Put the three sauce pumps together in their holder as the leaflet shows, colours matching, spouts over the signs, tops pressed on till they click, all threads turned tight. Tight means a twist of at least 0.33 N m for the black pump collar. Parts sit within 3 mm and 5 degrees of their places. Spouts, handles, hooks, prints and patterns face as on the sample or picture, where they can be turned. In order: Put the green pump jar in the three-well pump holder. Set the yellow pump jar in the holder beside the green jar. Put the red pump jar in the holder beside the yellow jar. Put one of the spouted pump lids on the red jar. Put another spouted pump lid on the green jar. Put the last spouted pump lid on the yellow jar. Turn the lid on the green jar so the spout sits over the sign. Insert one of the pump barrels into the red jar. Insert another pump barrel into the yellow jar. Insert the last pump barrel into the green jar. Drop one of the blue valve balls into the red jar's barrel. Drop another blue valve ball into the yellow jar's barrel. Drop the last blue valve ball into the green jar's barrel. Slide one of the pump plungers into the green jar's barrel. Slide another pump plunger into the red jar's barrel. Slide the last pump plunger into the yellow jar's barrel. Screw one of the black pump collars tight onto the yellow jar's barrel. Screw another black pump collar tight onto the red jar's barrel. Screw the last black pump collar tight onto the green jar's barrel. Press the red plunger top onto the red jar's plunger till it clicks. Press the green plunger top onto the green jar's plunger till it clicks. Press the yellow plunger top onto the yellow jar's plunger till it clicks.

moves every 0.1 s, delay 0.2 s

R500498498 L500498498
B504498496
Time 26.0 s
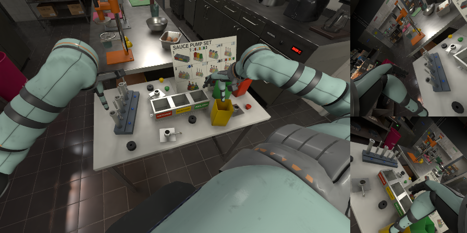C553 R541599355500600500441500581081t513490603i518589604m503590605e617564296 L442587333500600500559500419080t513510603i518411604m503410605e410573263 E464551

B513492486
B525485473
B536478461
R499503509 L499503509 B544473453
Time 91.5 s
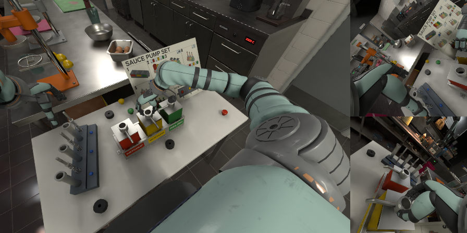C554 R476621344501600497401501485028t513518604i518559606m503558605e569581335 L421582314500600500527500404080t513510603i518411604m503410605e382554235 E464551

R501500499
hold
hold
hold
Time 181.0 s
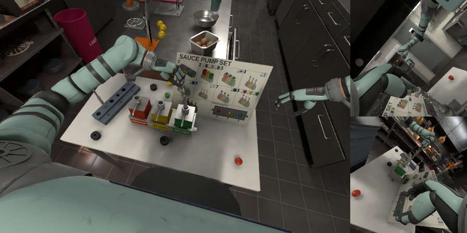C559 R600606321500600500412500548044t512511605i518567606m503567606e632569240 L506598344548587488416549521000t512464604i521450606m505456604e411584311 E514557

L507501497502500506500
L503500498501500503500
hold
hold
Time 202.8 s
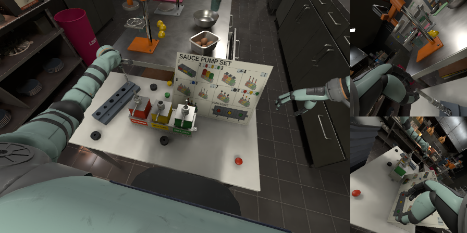C559 R600606320500600500412500548044t512511605i518567606m503567606e632568240 L427630414492596528526529408024t513479604i520443605m505443605e418594308 E514557

L499514499t500496500i500505500m500505500
L500510499t500496500i500506500m500505500
L500506498t500496500i500506500m500505500
Lt500496500i500506500m500505500
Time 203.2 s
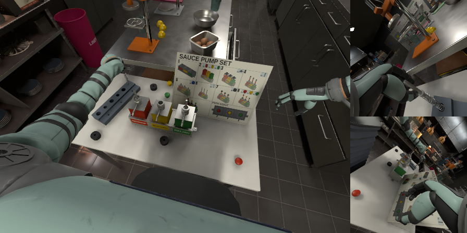C559 R600606320500600500412500548044t512511605i518567606m503567606e632568240 L427639414492596528526529408014t513475604i520448606m505449605e420595307 E514557

L499499499t500496500i500506500m500505500
L499499499t500496500i500505500m500505500
Lt500498499i500502499m500501499
Lt500493498i499503498m500502498
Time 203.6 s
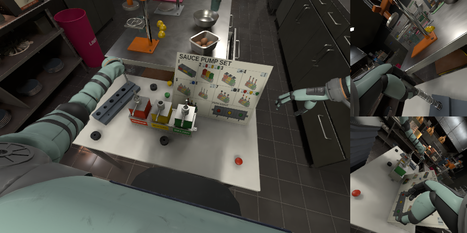C559 R600606320500600500412500548044t512511605i518567606m503567606e632568240 L427641414492596528526529408004t513471605i520454606m505454606e421596308 E514557

Lt501490496i499504498m500503497
Lt501491497
L500493499t501491497i499505498m499505498
L500486499
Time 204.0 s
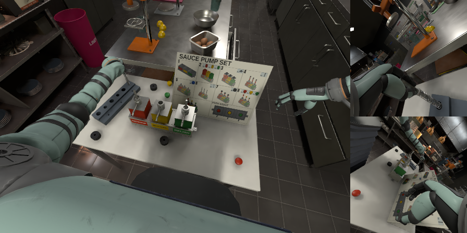C559 R600606320500600500412500548044t512511605i518567606m503567606e632569240 L427641414492596528526529408001t513469604i520456605m506455605e421596308 E514557

L499477499
L500469498
L501468497
L502471496501501500500e491494500
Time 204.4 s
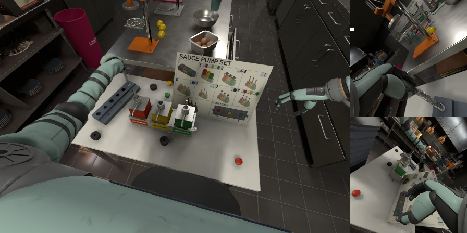C559 R600606320500600500412500548044t512511605i518567606m503567606e632568240 L427636414492596528526529408000t513469604i521456605m505456605e419595307 E514557

L506472488501506501500
L512472479502512501500
L518472470505522500500
L522472463508531500500
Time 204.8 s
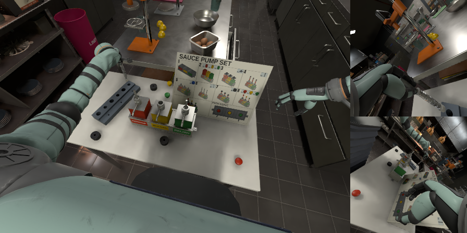C559 R600606320500600500412500548044t512511605i518567606m503567606e632568240 L428623411493595529522530407000t513469604i521457605m505456605e414594306 E514557

L524473458508537499500
L525476457508539497500
L525479459507539496500
L524480461507538495500
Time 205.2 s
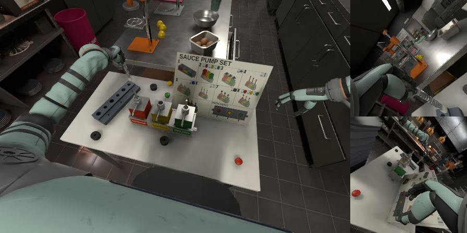C559 R600606320500600500412500548044t512511605i518567606m503567606e632569240 L438612397507592539482539410000t513469604i521457605m505456605e397592294 E514557

L522480463506536494500e484481490
L521480464505535493500e501513491
L524478463505537492500e511524498
L526478461505539491500
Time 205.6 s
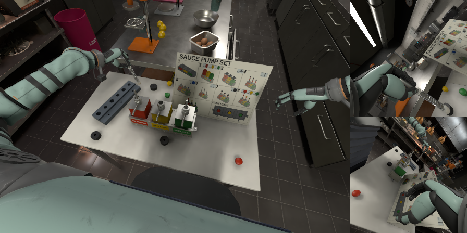C559 R600606321500600500412500548044t512511605i518567606m503567606e632569240 L450604380534587536440550437000t513468604i521457605m505456605e384578287 E514557

L525480462504536491500
L524484464502531492500
L521489469500523494500
L518494474500514496500
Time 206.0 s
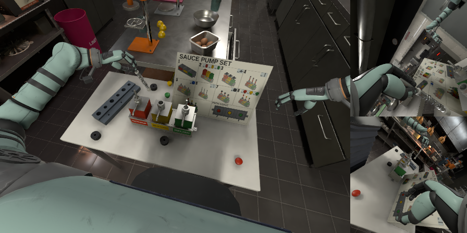C559 R600606321500600500412500548044t512511605i518567606m503567606e632569240 L461595362558580516423561480000t513468604i521457605m505456605e389586288 E514557

L513501481500507497500
L507506488
L503506494
L501504497499501500500
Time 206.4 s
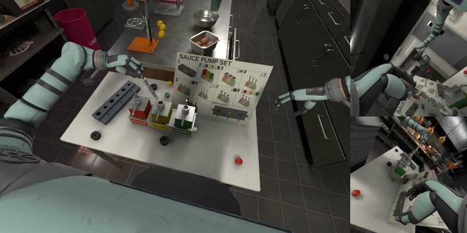C559 R600606320500600500412500548044t512511605i518567606m503567606e632569240 L469593351565576502424565498000t513468604i521457605m505456605e391589289 E514557

hold
hold
hold
hold
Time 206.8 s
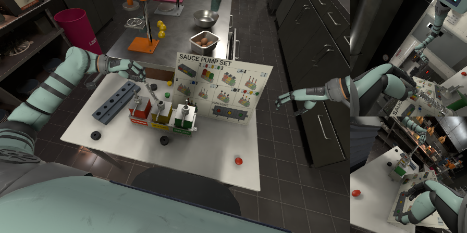C559 R600606321500600500412500548044t512511605i518567606m503567606e632569240 L470596349566576501424566499000t513468604i521457605m505456605e392590288 E514557

L502499499
L504500500
L506500500
L506499500
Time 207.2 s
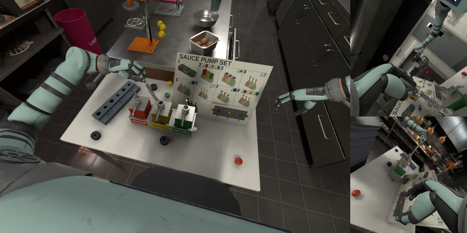C559 R600606321500600500412500548044t512511605i518567606m503567606e632569240 L471596349566576501424566499000t513468604i521457605m505456605e392591288 E514557

L504499500
L502499499
L501500499
L500502499
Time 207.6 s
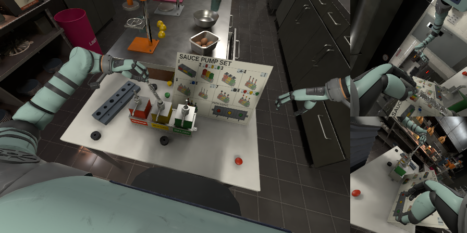C559 R600606321500600500412500548044t512511605i518567606m503567606e632569240 L473596350565576501424565499000t513468604i521457605m505456605e393591289 E514557

L498502499
L496500499
L497500499501500501500
L501500499501500502500
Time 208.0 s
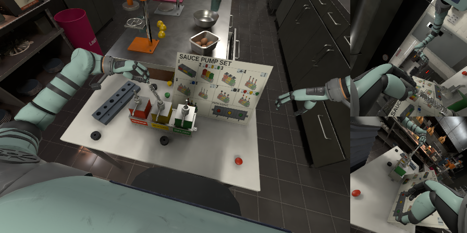C559 R600606321500600500412500548044t512511605i518567606m503567606e632569240 L473597350566576500424566499000t513468604i521457605m505456605e393592289 E514557

L507499498501500505500
L512497497501500509500
L515497496502500511500
L517498496502500512500
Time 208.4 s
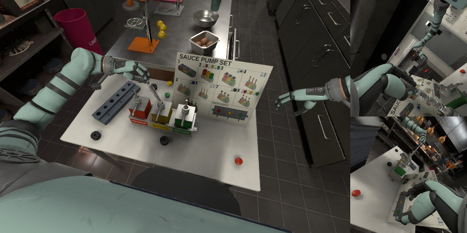C559 R600606321500600500412500548044t512511605i518567606m503567606e632569240 L474598350562578501422562499000t513468604i521457605m505456605e393591290 E514557

L517499497502500512500
L515499497502500511500
L511501497501500508500
L507503498501500505500
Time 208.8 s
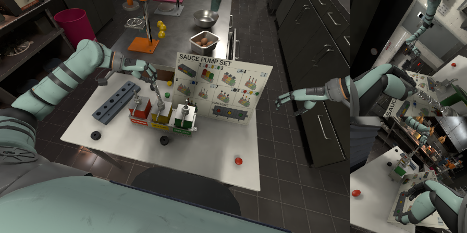C559 R600606321500600500412500548044t512511605i518567606m503567606e632569241 L481598349547588504412547501000t513467603i521457605m505455605e393585296 E514557

L503502499501500503500
hold
L499500499
hold
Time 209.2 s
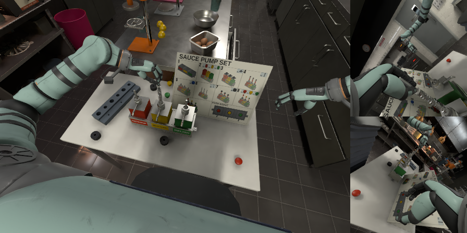C559 R600606321500600500412500548044t512511605i518567606m503567606e632569241 L484598349539592505408539502000t513467603i521457605m505455605e395582300 E514557

L499501499t500493497i498505498m500505497
L499504499t501492497i498506498
L500509499t501492497m500506497
L500518499
L499527499
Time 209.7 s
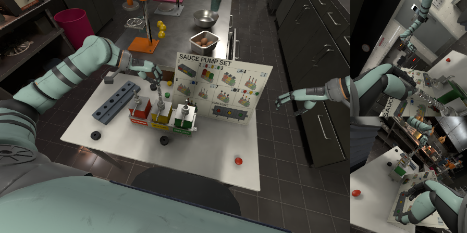C559 R600606321500600500412500548044t512511605i518567606m503567606e632569241 L484599348539592505408539502000t513466603i521457605m505455605e395582299 E514557

L498534499
L498537499
L498534499
L498528499
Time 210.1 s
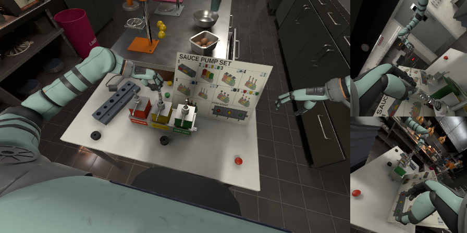C559 R600606321500600500412500548044t512511605i518567606m503567606e632569241 L484609349539592505408539502000t513465603i521457605m505455605e396587297 E514557

L499521499
L500515498
L499510499
L499506499
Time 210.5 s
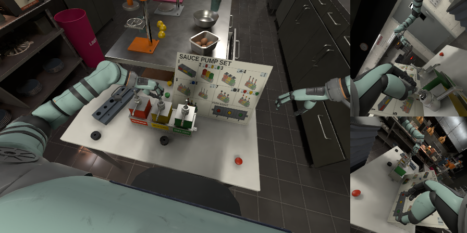C559 R600606321500600500412500548044t512511605i518567606m503567606e632569241 L484621348539592505408539502000t513465602i521457605m505456605e398593294 E514557

hold
hold
hold
L499503499
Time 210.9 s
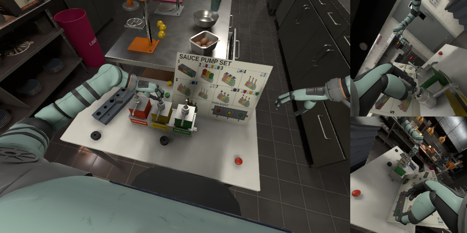C559 R600606321500600500412500548044t512511605i518567606m503567606e632569241 L483624348539592505408539502000t513465602i521457605m505456605e399594293 E514557

L499506500
L499508500
L499509499
L499509499
L499508499
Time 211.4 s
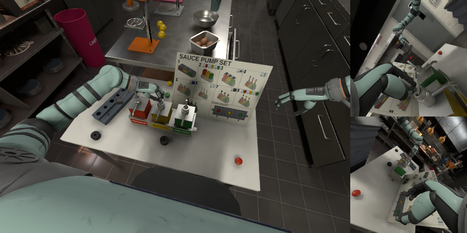C559 R600606321500600500412500548044t512511605i518567606m503567606e632569241 L483625349539592505408539502000t513465602i521457605m505456605e399595293 E514557

L499506499
L499505499
hold
hold
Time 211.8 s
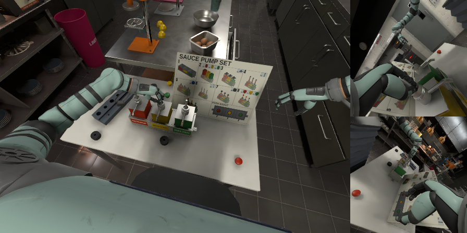C559 R600606321500600500412500548044t512511605i518567606m503567606e632569241 L483628349539592505408539502000t513465602i521457605m505456605e400597292 E514557

L500501499t500496499i498504498m500504498
L500499499t500499500i499501500m500501500
L499498499t500501500i500499500m500499500
L499497499t500502500i500498500m500499500
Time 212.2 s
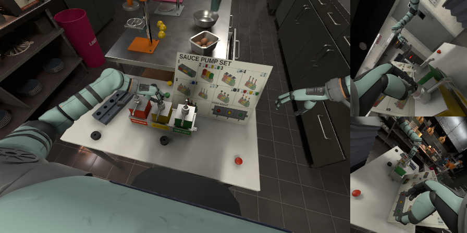C559 R600606321500600500412500548044t512511605i518567606m503567606e632569241 L483628349539592505408539502000t513464602i521457605m505456605e400597292 E514557

L500493499t500502500i500498500m500498500
L500487499t500503500i500498499m500498499
L500479499t500508501i500493500m500493500
L499473498t500517502i499485499m501485500
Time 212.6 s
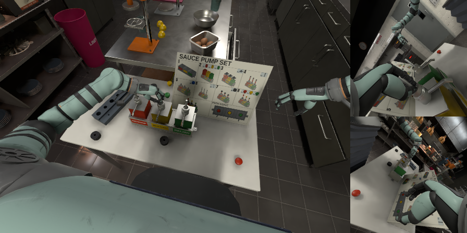C559 R600606320500600500412500548044t512511605i518567606m503567606e632569240 L483627348539592505408539502000t513465602i521454606m504454605e400596292 E514557

L500476496t500522502i499479498m501478499
L500484493500499500500t500522501i498478498m501478499
L501495487499499501500t500521501i499482500m500482500
L502505480499498503500t500517500i499486501m500487501
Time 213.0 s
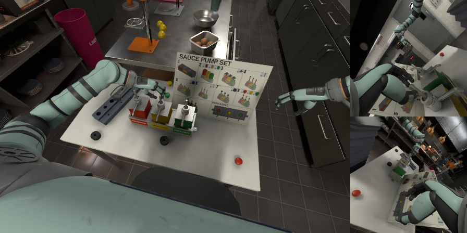C559 R600606320500600500412500548044t512511605i518567606m503567606e632569240 L483618348539592505408539502026t513479604i521441605m505440605e397592294 E514557

L504516473499495506500t500510500i500492501
L505526468499493508500
L505533467498492510500
L505539468497491511500
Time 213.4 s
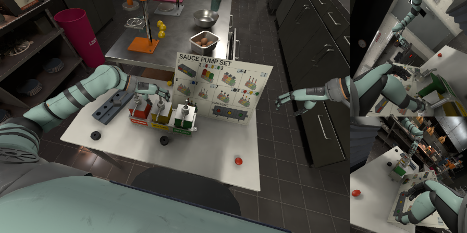C559 R600606320500600500412500548044t512511605i518567606m503567606e632569240 L484621340533594506406534497067t513501605i520420605m505421605e394591290 E514557

L505544472496490512500
L504546478496490512500
L503545485497491511500
L502543490497492509500
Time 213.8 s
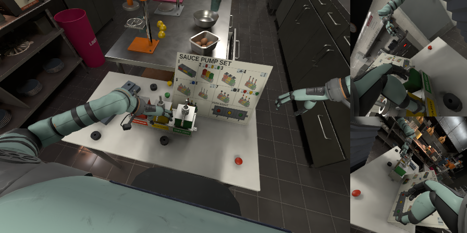C559 R600606321500600500412500548044t512511605i518567606m503567606e632569241 L486638326517598505403517482070t513502605i520420605m505420605e394597284 E514557

L501536493497494507500
L500529496498496505500
L499521497e509511492
L499514499500499501500
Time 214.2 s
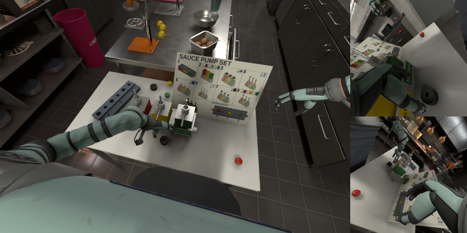C559 R600606321500600500412500548044t512511605i518567606m503567606e632569241 L487658321503600501405503470070t513502605i520420605m505420605e401606280 E514557

L500508500
L500504499
hold
hold
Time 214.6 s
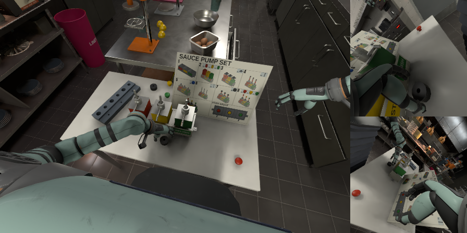C559 R600606321500600500412500548044t512511605i518567606m503567606e632569241 L487665321500600500405500468070t513502605i520420605m505420605e404609277 E514557

hold
L498499500t500495500i500506500m500505500
L498501500
L499505499i500506500m500505500
L499508499500499500500t499496500i500506500m500505500
